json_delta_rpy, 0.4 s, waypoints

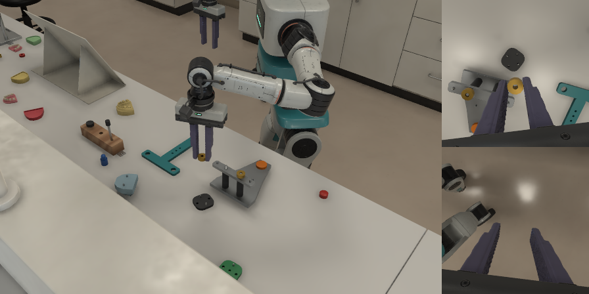R 321 -179 168, 0 0 -100, 72 -70 0, 49. L 366 550 178, 0 1 -100, 95 -32 0, 25. Base. Camera 372 1502 966, -5 -78 -62, -100 5 1

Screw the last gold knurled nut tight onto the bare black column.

{"right": {"position": {"x": 0.6, "y": 0.7, "z": -0.4}}, "left": {"position": {"x": -31.0, "y": -18.4, "z": 20.0}, "rotation": {"roll": -0.1, "pitch": 0.3, "yaw": 40.9}, "grip": 0.00}, "base": {"forward": 0.0, "left": -0.1, "turn_left": 0.0}}
